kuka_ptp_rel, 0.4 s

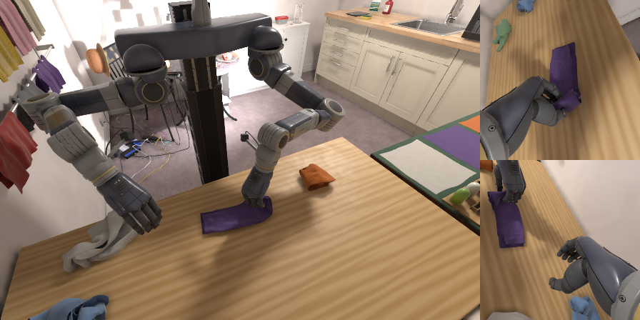R joints 89 86 -84 107 100 -62 -20, 428 -323 958, 0 0 -100, 81 58 0, 50, tips 15 14 124, 21 79 125, 4 80 125, -13 80 122, -28 82 109. L joints 24 65 -82 96 66 -80 -2, 417 10 845, -9 29 -95, -32 90 31, 11, tips 16 -37 123, 21 -62 125, 4 -63 124, -13 -59 122, -28 -60 109. Torso joints 529. Base. Camera 840 -225 1449, -68 29 -67, 41 91 -3

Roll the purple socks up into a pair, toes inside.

R: PTP_REL {A1 0.05, A2 -0.13, A3 -0.17, A4 0.06, A5 -0.16, A6 0.13, A7 -0.03}
R: GRIP(50.5)
L: PTP_REL {A1 -14.71, A2 6.57, A3 -0.86, A4 -13.98, A5 5.08, A6 -8.33, A7 -1.82}
L: GRIP(0.0)
SET_torso({t1 1.3})
